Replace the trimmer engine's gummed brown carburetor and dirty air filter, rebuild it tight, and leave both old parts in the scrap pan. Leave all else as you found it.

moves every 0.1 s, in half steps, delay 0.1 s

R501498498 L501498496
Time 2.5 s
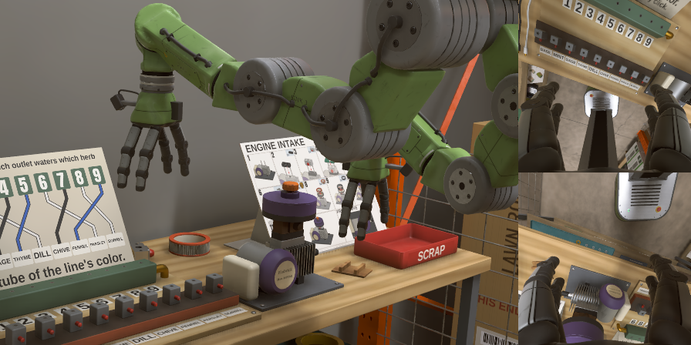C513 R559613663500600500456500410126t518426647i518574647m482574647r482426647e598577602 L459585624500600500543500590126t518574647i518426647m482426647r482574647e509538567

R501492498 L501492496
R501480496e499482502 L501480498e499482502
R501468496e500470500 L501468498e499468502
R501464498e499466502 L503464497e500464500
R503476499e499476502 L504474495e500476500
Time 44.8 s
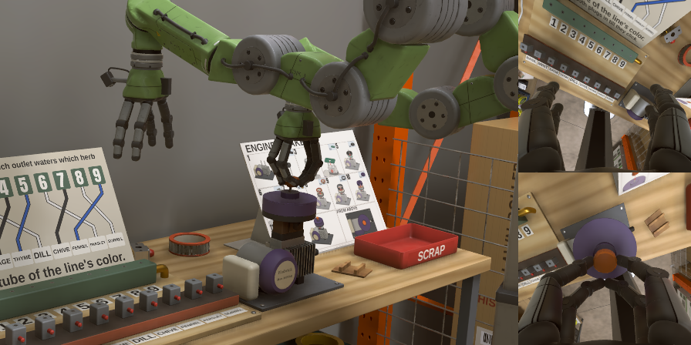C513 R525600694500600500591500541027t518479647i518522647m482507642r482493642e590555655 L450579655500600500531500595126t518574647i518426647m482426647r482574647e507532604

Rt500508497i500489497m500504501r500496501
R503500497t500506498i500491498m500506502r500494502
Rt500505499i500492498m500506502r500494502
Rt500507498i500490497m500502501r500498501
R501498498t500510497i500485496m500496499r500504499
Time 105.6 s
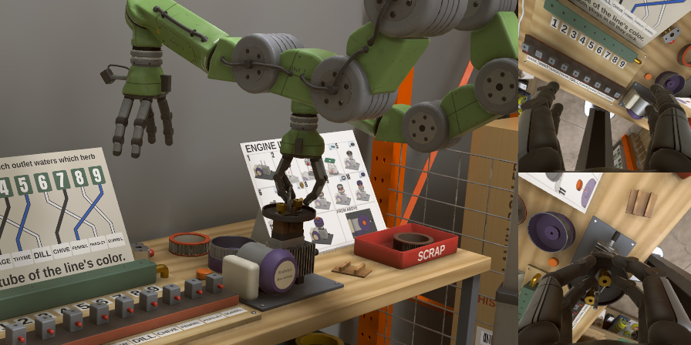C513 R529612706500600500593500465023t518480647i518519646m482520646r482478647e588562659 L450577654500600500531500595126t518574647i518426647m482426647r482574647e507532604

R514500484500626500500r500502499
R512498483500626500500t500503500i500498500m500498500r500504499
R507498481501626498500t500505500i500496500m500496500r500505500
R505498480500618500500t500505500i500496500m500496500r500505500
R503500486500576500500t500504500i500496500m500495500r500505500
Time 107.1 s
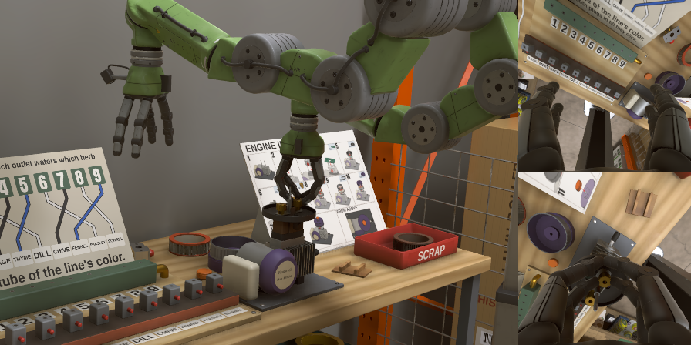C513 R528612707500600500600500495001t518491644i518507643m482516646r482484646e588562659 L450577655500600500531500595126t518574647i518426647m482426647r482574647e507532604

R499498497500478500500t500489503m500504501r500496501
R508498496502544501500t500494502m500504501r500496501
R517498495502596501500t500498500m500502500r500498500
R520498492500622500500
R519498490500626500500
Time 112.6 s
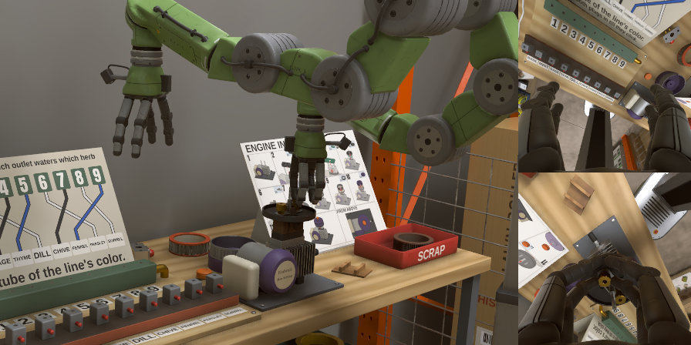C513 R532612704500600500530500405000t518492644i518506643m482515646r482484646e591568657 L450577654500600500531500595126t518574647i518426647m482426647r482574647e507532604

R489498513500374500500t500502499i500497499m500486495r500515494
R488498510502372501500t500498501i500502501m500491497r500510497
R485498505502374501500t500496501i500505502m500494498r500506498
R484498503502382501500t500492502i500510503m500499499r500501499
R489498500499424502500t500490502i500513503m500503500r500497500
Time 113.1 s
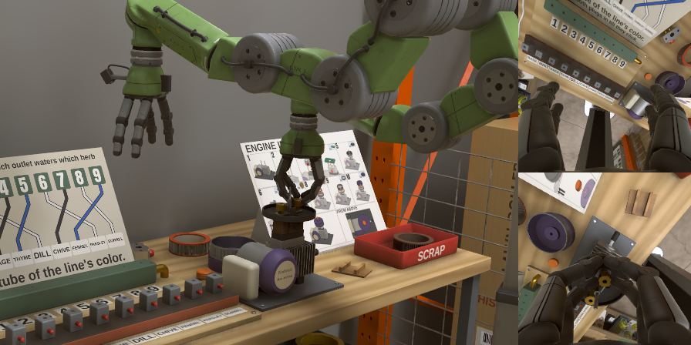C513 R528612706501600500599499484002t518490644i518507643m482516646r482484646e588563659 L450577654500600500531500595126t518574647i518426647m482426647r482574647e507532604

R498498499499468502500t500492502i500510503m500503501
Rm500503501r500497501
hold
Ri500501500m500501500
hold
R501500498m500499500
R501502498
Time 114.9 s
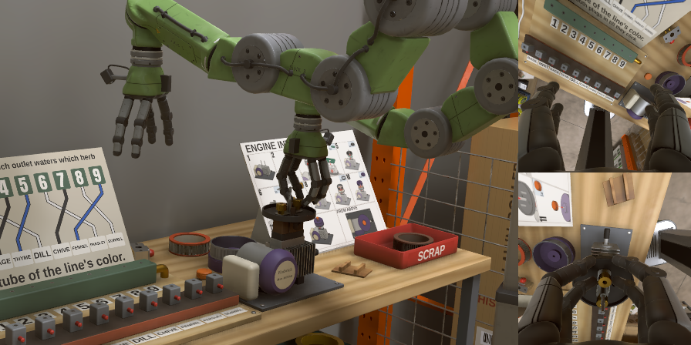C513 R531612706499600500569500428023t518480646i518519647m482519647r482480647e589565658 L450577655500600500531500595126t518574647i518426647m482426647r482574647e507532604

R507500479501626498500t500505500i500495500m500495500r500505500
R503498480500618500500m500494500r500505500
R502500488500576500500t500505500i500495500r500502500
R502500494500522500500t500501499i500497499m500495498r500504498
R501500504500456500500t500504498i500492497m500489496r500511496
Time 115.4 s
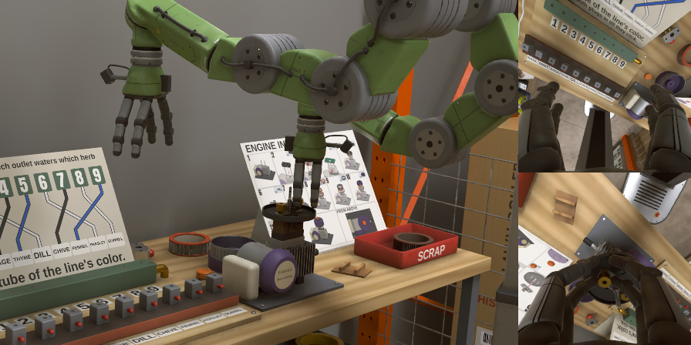C513 R532612702500600500488500401011t518486646i518513646m482516647r482482647e591569656 L450577654500600500531500595126t518574647i518426647m482426647r482574647e507532604

R500500513500404500500t500508496i500486493m500482492r500518493
R496498518500378500500t500510495i500484492m500480490r500521491
R494498517500374500500t500507497i500489495m500480491
R489498513500374500500t500502499i500497499m500484493r500515494
R486498510502374501500t500499501i500502501m500489496r500510496
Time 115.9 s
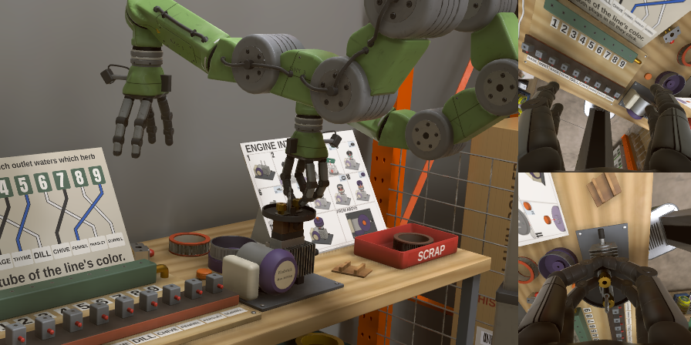C513 R530612706500600499576499435000t518492643i518504642m482515646r482485646e589564658 L450577654500600500531500595126t518574647i518426647m482426647r482574647e507532604

R485498507502374501500t500496501i500506502m500493497r500507498
R484498503500382500500t500493502i500511503m500499499r500501499
R489498500500424500500t500491503i500513504m500503500r500497501
R499498497499478502500t500493502i500511503m500504500r500496500
R510498497501544503500
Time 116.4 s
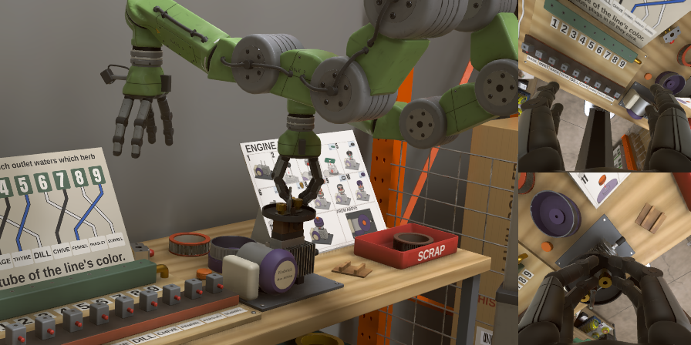C513 R527612707501600500600499507016t518483646i518515646m482518647r482483646e587561660 L450577655500600500531500595126t518574647i518426647m482426647r482574647e507532604

R517498495502596501500r500498500
R520498492500622500500i500501500
R519498488500626500500
R516500485500626500500
R511500481500626500500t500503500i500497500m500497500r500502500
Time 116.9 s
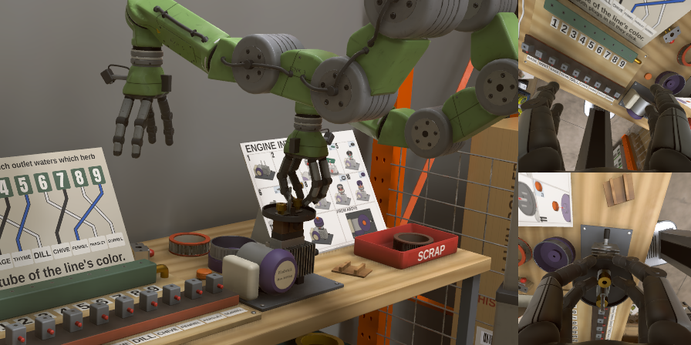C513 R531612705500600500561501421023t518481647i518520647m482520647r482480646e590566657 L450577654500600500531500595126t518574647i518426647m482426647r482574647e507532604

R507498479498626499500t500505500i500495500m500495500r500505500
R503498480498618499500t500505500i500495500
R502500488500576500500t500504500i500495500m500495500r500505500
R501500496500522500500t500502499i500497499m500497499r500504499
R501500504498456499500t500505497i500492496m500490496r500510496
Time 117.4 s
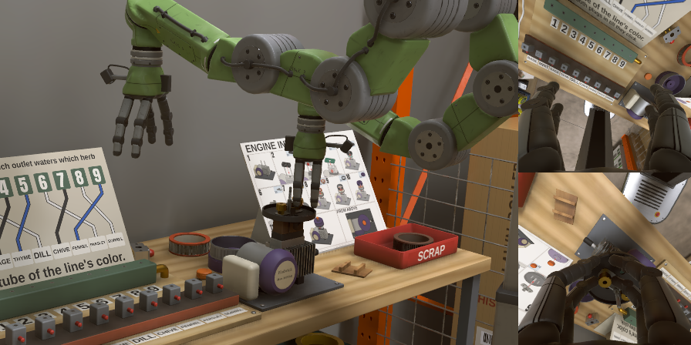C513 R532612702499600501488500401011t518487647i518514647m482517647r482484647e591570656 L450577654500600500531500595126t518574647i518426647m482426647r482574647e507532604

R500498513501406498500t500509495i500486493m500483492r500516492
R496498516500378500500t500510495i500485492m500481491r500519491
R493498514500374500500i500490496
R489498513500374500500t500502499i500496498m500486494r500514494
R486496510502374501500t500499501i500501501m500491497r500509497e488472509
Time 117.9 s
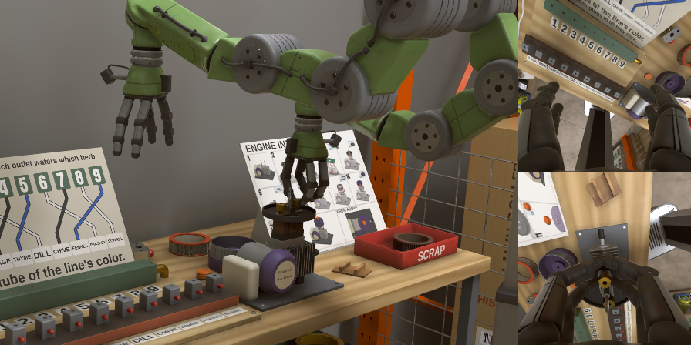C513 R531612705500600499568499427000t518493643i518505642m482515646r482485646e590566658 L450577655500600500531500595126t518574647i518426647m482426647r482574647e507532604

R483496505501374503500t500496502i500505502m500494498r500506498
R485498501499382502500t500492503i500510504m500499500r500500499
R492498499499424502500t500490502i500513503m500503500r500496500
R499498497502478501500t500492502i500510503m500504501
R508498496502544501500i500506501m500504500r500497501
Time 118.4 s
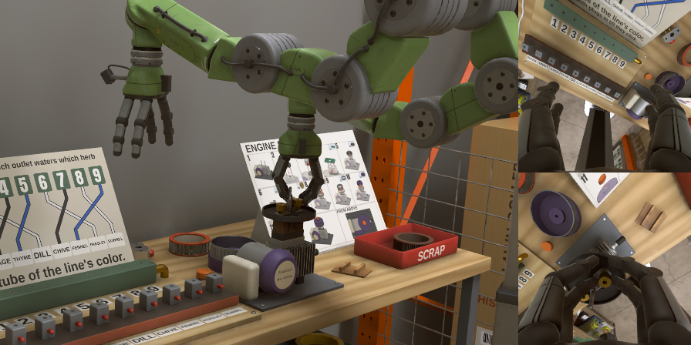C513 R527612707500600499600500507016t518483646i518515646m482517646r482482646e587560659 L450577655500600500531500595126t518574647i518426647m482426647r482574647e507532604

R517498495500594500500m500502500
R520498492500620500500
R519498490500626500500
R514500486500626500500
R511500483500626500500t500503500i500497500m500497500r500503500
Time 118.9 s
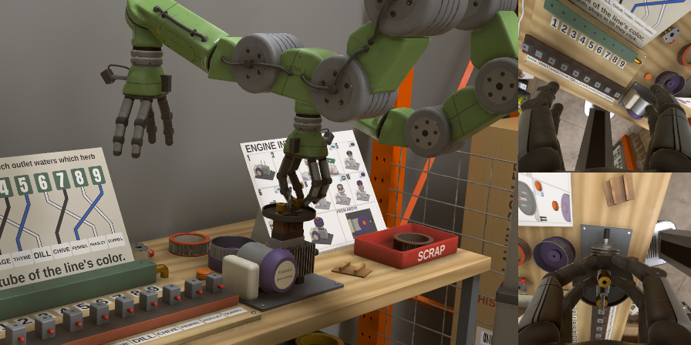C513 R531612705500600500569500428023t518481647i518519646m482520647r482480647e590564658 L450577654500600500531500595126t518574647i518426647m482426647r482574647e507532604

R507498479500626500500t500506500i500495500m500495500r500505500
R505498480500618500500r500506500
R503498486498576499500t500504500i500495500m500495500r500502500
R502500494498522499500t500502499i500497499m500496499r500504498
R501500504501456498500t500506497i500492496m500490496r500511495
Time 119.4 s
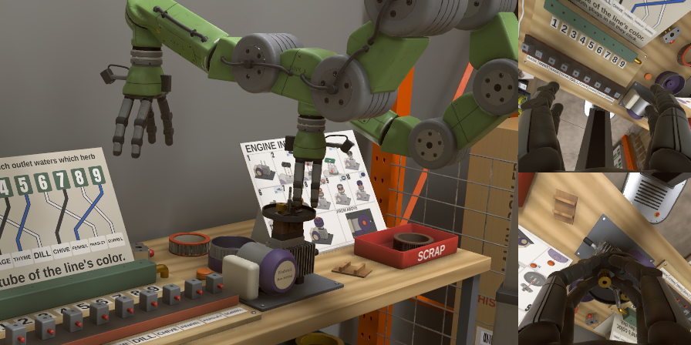C513 R532612702500600500488500401011t518487647i518514647m482516647r482483647e591570656 L450577654500600500531500595126t518574647i518426647m482426647r482574647e507532604

R500498513500406500500t500510495i500486493m500484492r500518492
R496498516500380500500t500510495i500485493m500481491r500520491
R492498516500374500500m500482492
R489498513500374500500t500499500i500500501m500491496r500510496
R486498510500374500500t500496502i500506503m500496499r500505499
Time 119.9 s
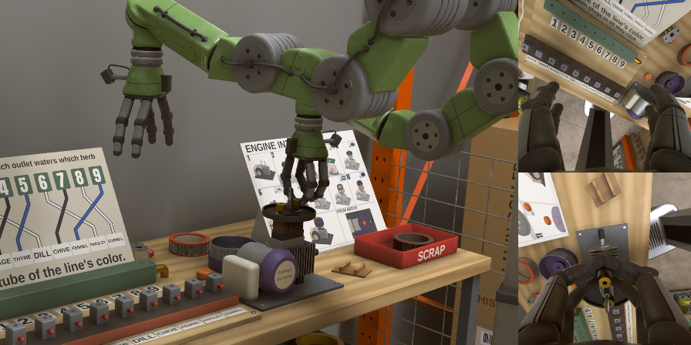C513 R531612706501600499576499435000t518493644i518505643m482515646r482485646e589565658 L450577655500600500531500595126t518574647i518426647m482426647r482574647e507532604

R483498505501374503500t500494502i500507503m500498499r500503499
R485496501501382503500t500492502i500510503m500501500r500499500
R490498499501422503500t500491501i500510502m500503500r500496500
R499498497500476500500t500493501
R510498497500544500500m500503500
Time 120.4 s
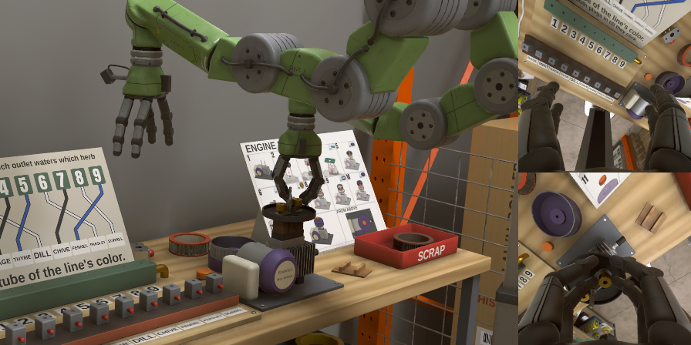C513 R527612707500600500600500507018t518483646i518516646m482518646r482482646e587561659 L450577655500600500531500595126t518574647i518426647m482426647r482574647e507532604

R517498495500596500500m500501500e508510496
R520498492502622501500e511512493
R519500490500626500500
R516498485500626500500
R511498483500626500500t500502500i500497500m500498500r500502500
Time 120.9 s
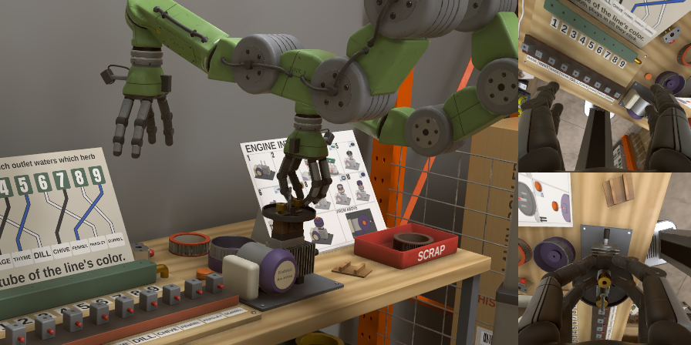C513 R531612706499600500569500428023t518480646i518519647m482520646r482480646e590564658 L450577654500600500531500595126t518574647i518426647m482426647r482574647e507532604

R507500479501624498500t500505500i500495500m500496500r500504500
R503500480498616499500i500495500m500496500
R503498486498576499500t500505500i500495500m500496500r500499500
R502498494500524500500t500501500i500499500m500499500r500501500
R500498506500456500500t500503499i500495498m500494498r500507498
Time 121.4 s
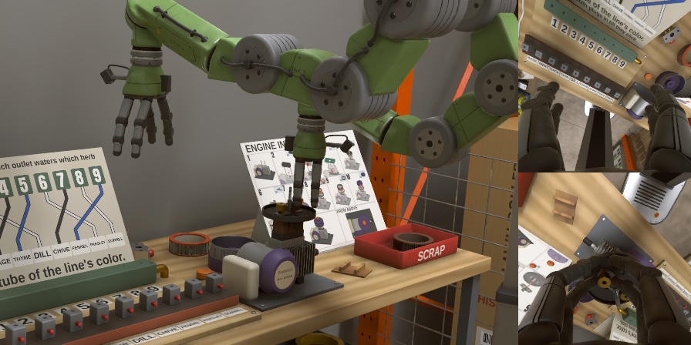C513 R532612702500600500488500401011t518486646i518513647m482516647r482482647e591569656 L450577655500600500531500595126t518574647i518426647m482426647r482574647e507532604

R500500513500404500500t500507497i500489495m500488495r500514495
R496500516500380500500t500512495i500482492m500481492r500520492
R493498514500374500500i500486493r500519492
R489498513500374500500t500506497i500491496m500482492
R486498510502374501500t500502498i500496498m500486494r500514494
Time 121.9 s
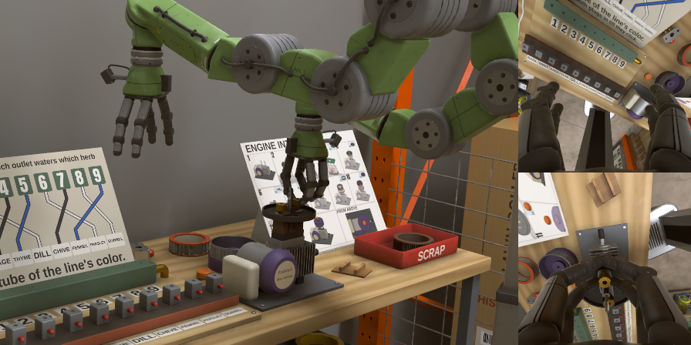C513 R530612706500600499576499435000t518492644i518504643m482515646r482485646e589564658 L450577655500600500531500595126t518574647i518426647m482426647r482574647e507532604

R485498505501374503500t500498500i500501500m500490496r500510496
R485498501501382503500t500492501i500509502m500498499r500502499
R489498500500424500500t500489503i500515504m500504501r500497501
R496498499500470500500i500514504m500504501r500496501
Rm500504501
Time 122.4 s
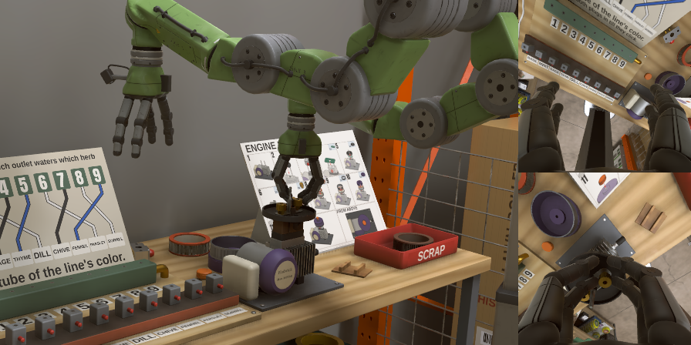C513 R527612707500600499600500508019t518482646i518516646m482518647r482482646e587560660 L450577655500600500531500595126t518574647i518426647m482426647r482574647e507532604

Rm500502500
Ri500501500m500501500
hold
R503498497500508500500
R510498497500548500500
R517498495502594501500
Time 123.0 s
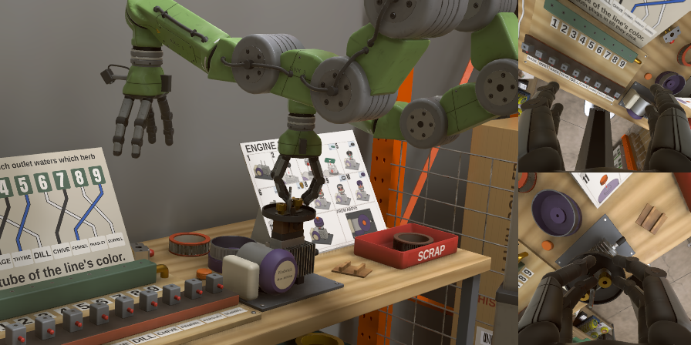C513 R528612707500600499600500503023t518480647i518520647m482520647r482480647e588561659 L450577654500600500531500595126t518574647i518426647m482426647r482574647e507532604

R518498492502620501500
R517498487500626500500
R514498486498626499500
R512500483498626499500t500503500i500497500m500497500r500503500
R507500481500626500500t500505500i500495500m500494500r500506500
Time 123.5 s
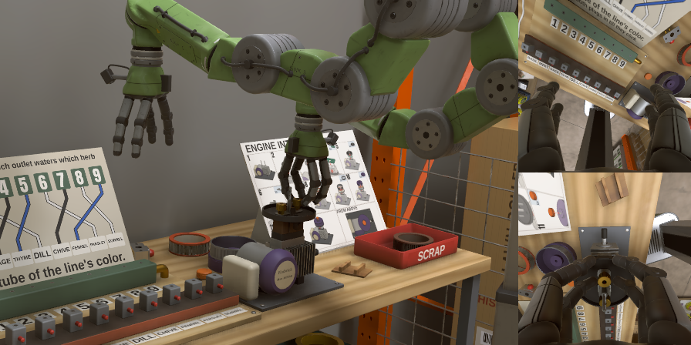C513 R531612705499600500552500414023t518480647i518520647m482520647r482480647e590567657 L450577654500600500531500595126t518574647i518426647m482426647r482574647e507532604

R505500480501618498500t500505500i500495500
R503498486501576498500i500498500m500497500r500501500
R502498494498522499500t500503498i500495498m500494497r500506497
R501498504498456499500t500507496i500489495m500487494r500513494
R500498513500406500500t500511495i500483492m500481491r500520491
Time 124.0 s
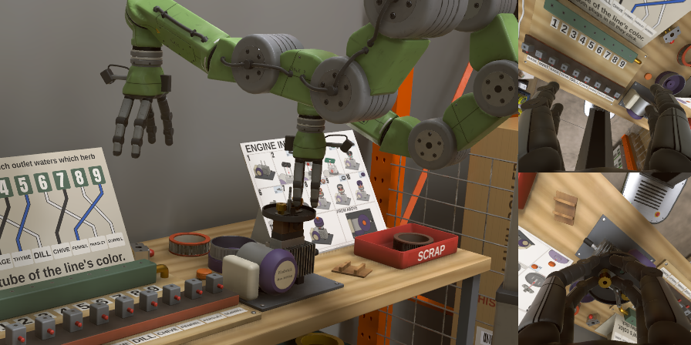C513 R532612702500600500489500401013t518486646i518515646m482516647r482483647e591570656 L450577654500600500531500595126t518574647i518426647m482426647r482574647e507532604

R496498516500378500500t500509496m500481491
R493498514499374502500t500505498e490470509
R490496511499374502500t500498501i500501501m500491497r500510497
R487496508501374503500t500495502i500507503m500496499r500504499
R483498505502374501500t500494502i500508503m500498499r500503499
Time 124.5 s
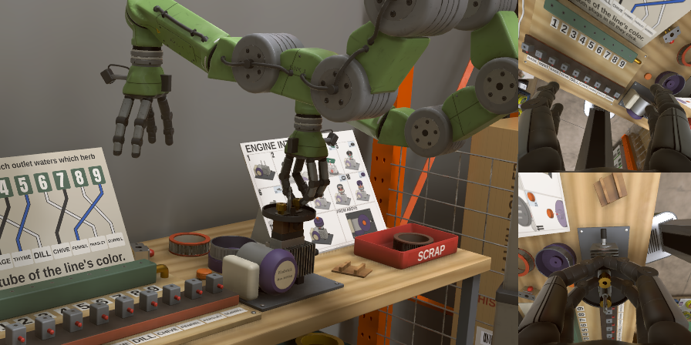C513 R530612706500600499583499444000t518491644i518506643m482515646r482484646e589563658 L450577655500600500531500595126t518574647i518426647m482426647r482574647e507532604

R483498500502382501500t500492502i500510503m500501500r500499500
R490498499500424500500t500492502i500510502m500503500r500497500
R499498497499476502500m500503500r500497500
R509498499502544501500m500503500r500497500
R517498495502596501500m500501500r500499500
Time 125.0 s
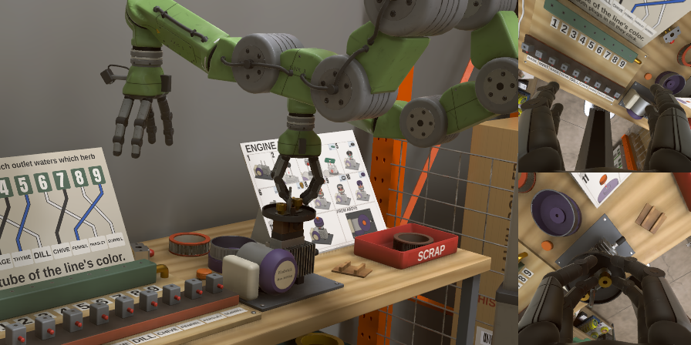C513 R527612707500600499600500506021t518481647i518518646m482518646r482482647e587560659 L450577654500600500531500595126t518574647i518426647m482426647r482574647e507532604

R520498492500622500500
R519498488500626500500
R515498486500626500500
R511500483500624500500t500503500i500498500m500497500r500503500
R507500479500626500500t500505500i500496500m500495500r500505500
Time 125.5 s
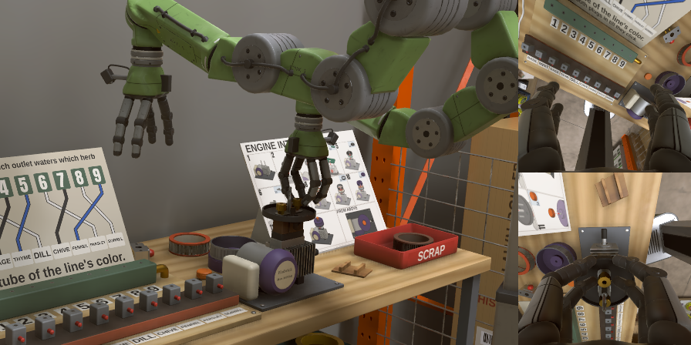C513 R531611705500600500561500421023t518481647i518519646m482520647r482480647e590565657 L450577655500600500531500595126t518574647i518426647m482426647r482574647e507532604

R503500480498618499500t500505500r500505500
R503498486498576499500t500504500i500496500m500495500r500501500
R502498494500522500500t500501500i500499500m500499500r500502499
R501500504500456500500t500504498i500495498m500493497r500508497
R500500513500406500500t500508496i500489495m500487494r500515494
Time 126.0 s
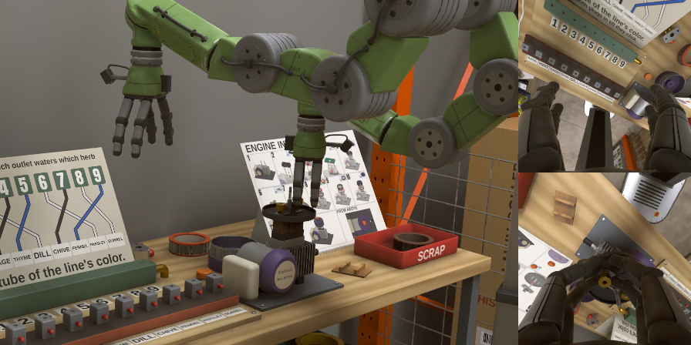C513 R532612702500600500489500401013t518487647i518515646m482516647r482483647e591569656 L450577654500600500531500595126t518574647i518426647m482426647r482574647e507532604

R496498516500380500500t500512494i500483492m500480491r500521491
R492496516500374500500t500509496
R489494513500372500500i500492497
R486492510502374501500t500499501i500501501m500490496r500511496
R483490505501374503500t500495502i500507503m500496499r500504499
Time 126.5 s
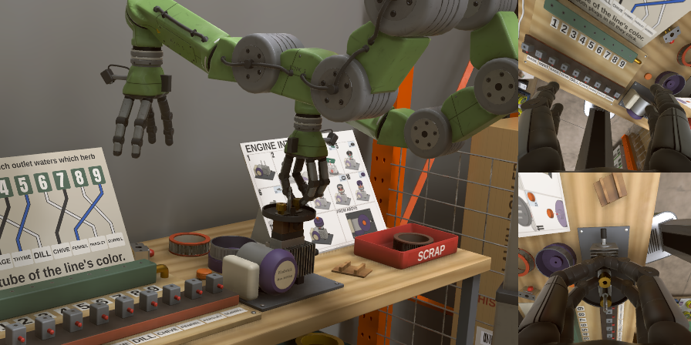C513 R530612706501600499583499444000t518494643i518506642m482515646r482485646e588563659 L450577655500600500531500595126t518574647i518426647m482426647r482574647e507532604

R485490501501382503500t500495502
R490490499499424502500t500499500i500502500m500492497r500508497
R499494497500470500500t500506498i500492497m500484494r500516494
R501496498t500510496i500486494m500479491r500521491
Rm500480491r500520491
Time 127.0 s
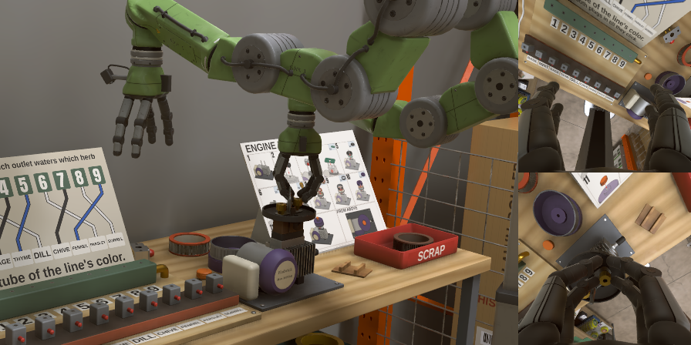C513 R527611707500600500600500508002t518491644i518509643m482516647r482484647e587560659 L450577655500600500531500595126t518574647i518426647m482426647r482574647e507532604

Rt500502499i500496499m500485494r500515494
R503498499t500499500i500499500m500488495r500512495
R503504499t500495501i500505501m500493497r500507497
R505506498500522500500t500489502i500511503m500501499r500499499
R512504496500568500500t500488502i500513503m500504500r500496500e506508496
R517504493500608500500t500492502e511512493
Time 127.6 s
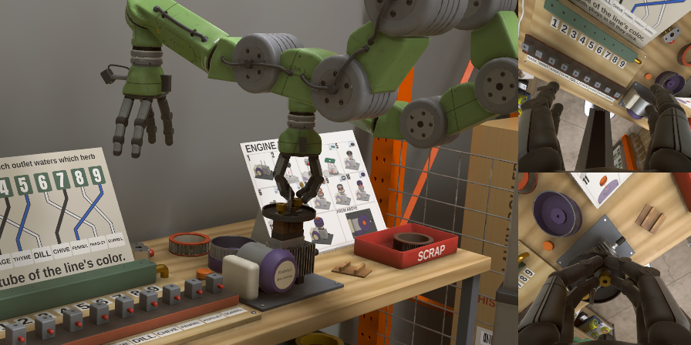C513 R527611707500600500600500503006t518488645i518510644m482516646r482484646e587561659 L450577654500600500531500595126t518574647i518426647m482426647r482574647e507532604

R520502490500624500500m500503501r500496501
R517500487500626500500m500501500r500498500
R514498484500626500500
R509498480500624500500t500505500i500496501m500495500r500505500
R506498479501626498500
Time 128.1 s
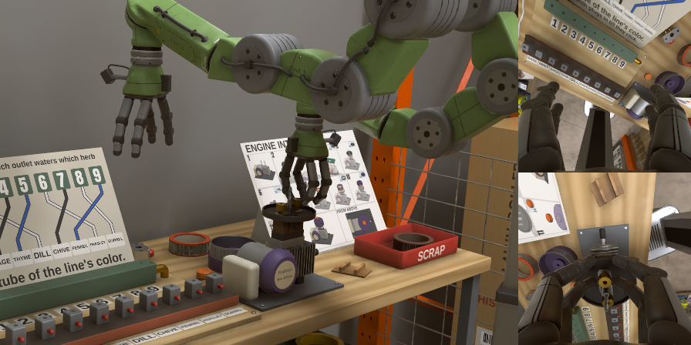C513 R531612705499600500553500415023t518480647i518519646m482519647r482480646e591565657 L450577655500600500531500595126t518574647i518426647m482426647r482574647e507532604

R504498484499604497500t500505500i500496500m500495500
R501500490498556499500t500501499m500498499r500502499
R501500498500494500500t500504498i500493497m500492497r500507497
R501500509500432500500t500509496i500487494m500485494r500514494
R499498515500392500500t500512495i500482492m500480491r500520491
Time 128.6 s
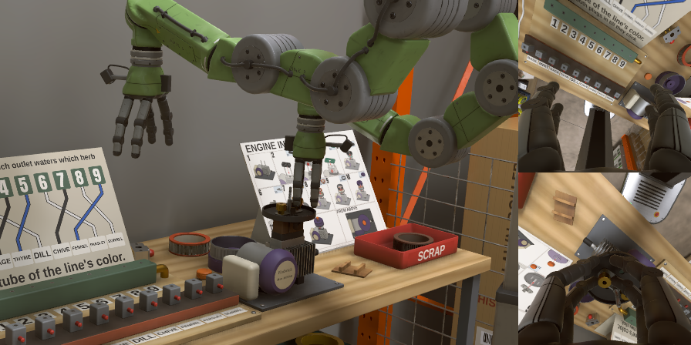C513 R532612702500600500492500400012t518486646i518514646m482516647r482483646e591569656 L450577654500600500531500595126t518574647i518426647m482426647r482574647e507532604

R495496515500376500500i500487494r500519492
R491494514500374500500t500503499i500495498m500484493r500516494
R487492512500374500500t500496501i500505502m500495498r500506498
R485492507499374502500t500494502i500508503m500497499r500504499
R483490505501376503500t500496502i500506503r500504499
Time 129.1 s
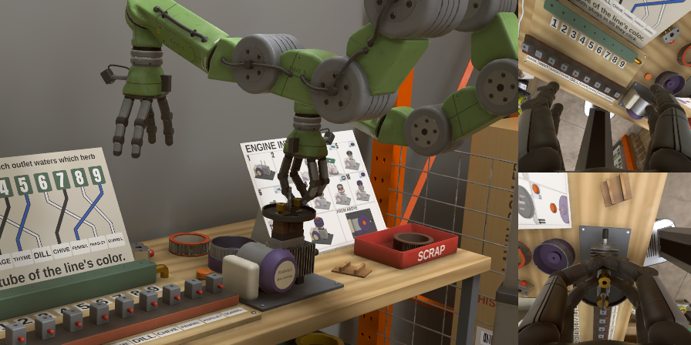C513 R530612706501600499582499442000t518492644i518505642m482515646r482484646e589563658 L450577655500600500531500595126t518574647i518426647m482426647r482574647e507532604

R487490500501398503500t500502499i500498499m500489496r500510496
R494494498501444503500t500509496i500488495m500482492r500517493
R499498497500482500500t500510496i500487494m500480492r500519492
R501500498500498500500t500506498m500481492
Rt500499500i500500501m500489496r500511496
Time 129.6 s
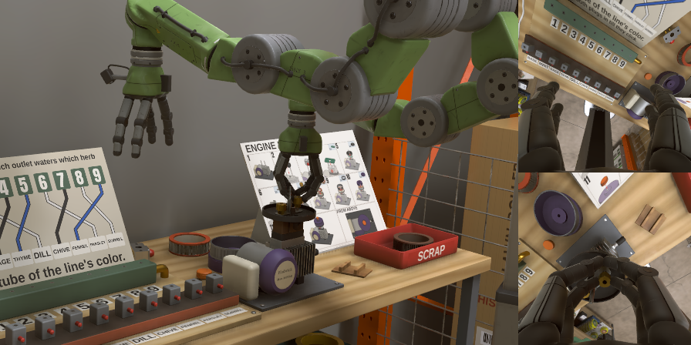C513 R527610707500600500600500508000t518493643i518505642m482515646r482484646e587560659 L450577654500600500531500595126t518574647i518426647m482426647r482574647e507532604

Rt500494502i500507503m500497499r500503499
hold
Rt500499501i500502501m500493498r500507498
R503496497t500506497i500492496m500485494r500515494
R503494499t500510496i500486494m500480492r500519492
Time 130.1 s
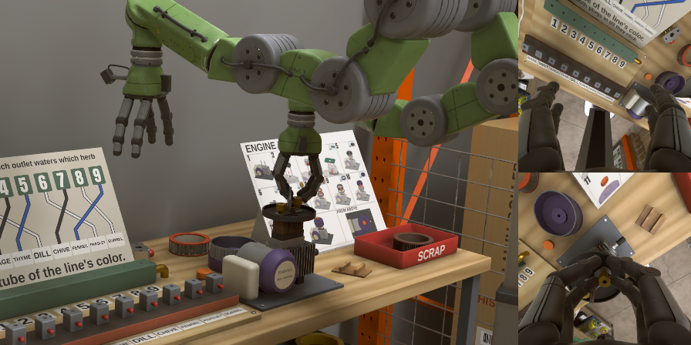C513 R527610707500600500600500508005t518489645i518510645m482515646r482484646e587560659 L450577655500600500531500595126t518574647i518426647m482426647r482574647e507532604

R501492498r500519492
R501490498t500505498i500493497m500482492r500518493
Rt500497501i500504501m500493497r500508497
Rt500494502i500508503m500497499r500504499
hold
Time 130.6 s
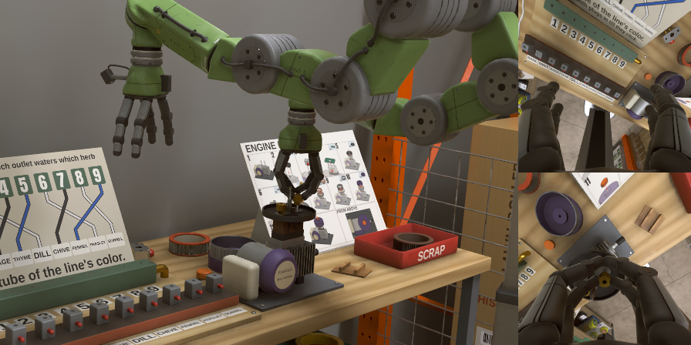C513 R527609707500600500600500508000t518491644i518506643m482515646r482484646e587559659 L450577655500600500531500595126t518574647i518426647m482426647r482574647e507532604

Rt500499500i500501500m500491497r500508497
Rt500508497i500490495m500484493r500516494
Rt500510496i500486493m500480491r500519492
Ri500489495
R503494499t500501500i500498500m500487495r500513495
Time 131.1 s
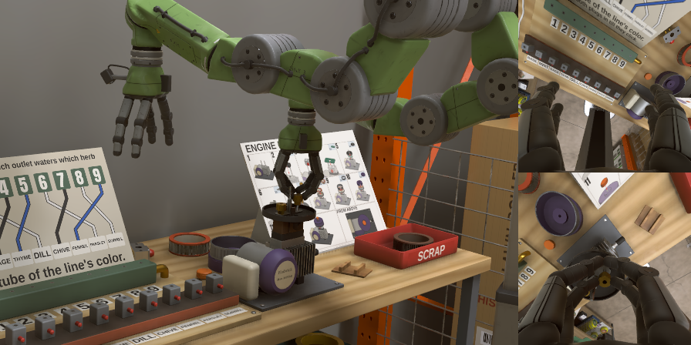C513 R527609707500600500600500508000t518493643i518505642m482515646r482485646e587559659 L450577654500600500531500595126t518574647i518426647m482426647r482574647e507532604

R504480501500502500500t500494502i500508503m500497499r500503499
R509470512500510500500
R521480537500538500500i500506502m500496499
R532498560500566500500t500504499i500495498m500488496r500512496
R538520571500590500500t500510496i500486494m500481492r500519492
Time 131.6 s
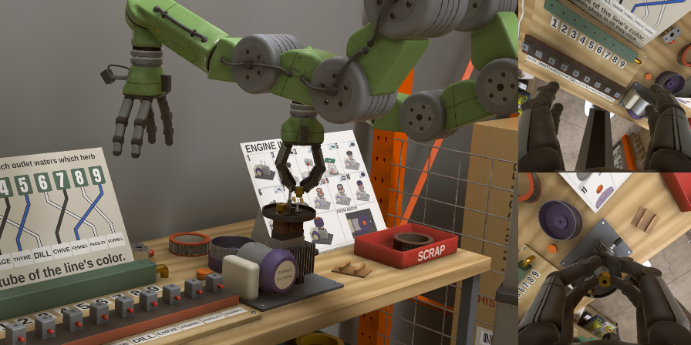C513 R529605710500600500600500497008t518487645i518511645m482516646r482484646e587558661 L450577654500600500531500595126t518574647i518426647m482426647r482574647e507532604

R537534568500604500500t500510496i500486494m500481492r500519492
R533548563501610498500i500491496
R529556555501612498500t500498501i500502501m500491497r500509497
R526564545503610499500t500494502i500508503m500497499r500503499e497532520 Le497496501
R523570538503610499500
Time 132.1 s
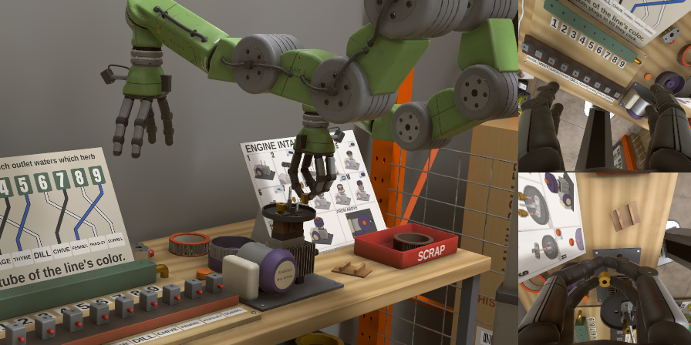C513 R537615728500600499560499420000t518492644i518505642m482515646r482484646e585565668 L450577655500600500531500595126t518574647i518426647m482426647r482574647e507532604

R519576530502610501500t500499500i500501501m500492497r500508497
R515580524502612501500t500507497i500491496m500485494r500515494
R511584517503612499500t500510496i500486494m500481492r500519492
R507584511503606499500m500481492r500519492
R504584506504586501500t500502500i500497499m500486495r500514495
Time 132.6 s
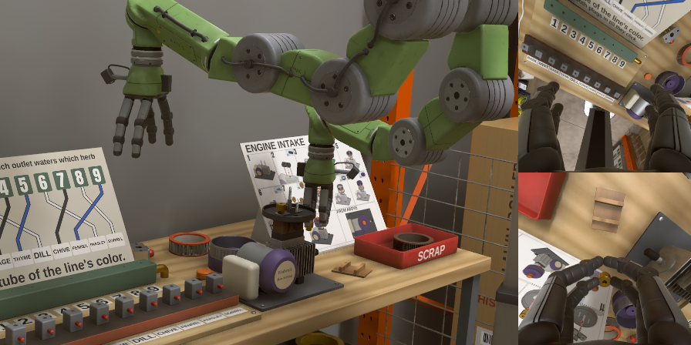C513 R542637736501600499457499410000t518493643i518505642m482515646r482484646e585574673 L450577655500600500531500595126t518574647i518426647m482426647r482574647e507532604

R504580501504560501500t500494502i500508503m500497499r500503499
R503564497502532501500
R501544496
R499522496t500496501i500505501m500499499r500502499
Rt500494501i500507501m500503500r500498500
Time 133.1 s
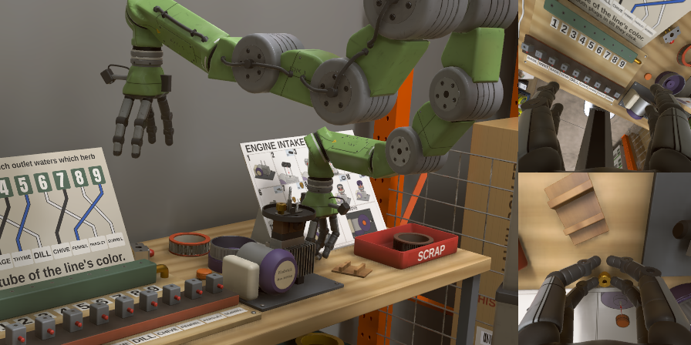C513 R543654737501600499427500431009t518487645i518512645m482516646r482483646e584577674 L450577655500600500531500595126t518574647i518426647m482426647r482574647e507532604

Rt500492501i500509501m500506500r500495500
Rt500494501i500507501
hold
hold
hold
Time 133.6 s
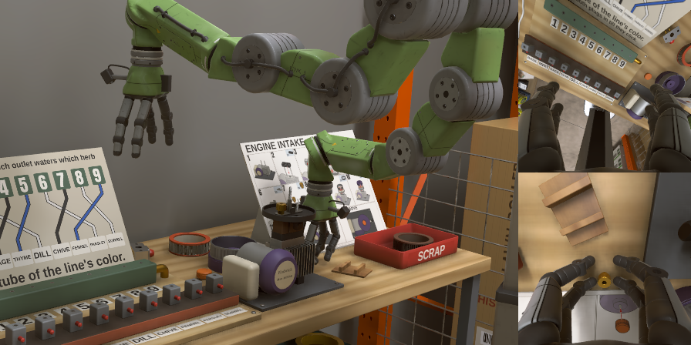C513 R542654737500600500428500431026t518479647i518521646m482521646r482479646e584577674 L450577655500600500531500595126t518574647i518426647m482426647r482574647e507531604

R501474498
R501444498t500501500m500499500r500501500
R499414497502494501500t500504499i500495499m500495499r500505499
R494398494500486500500t500501500i500500501m500499500r500501500
R486388491500478500500
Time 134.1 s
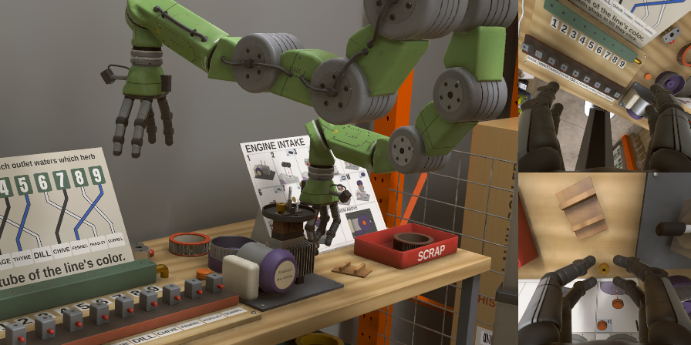C513 R542642737500600501429500429022t518481646i518519646m482519646r482481646e585576672 L450577655500600500531500595126t518574647i518426647m482426647r482574647e507531604

R479388486498474499500i500502501
R469392480498474499500
R461396473498472499500t500499500
R453402466499472497500e475452506
R446410455499472497500e472450501
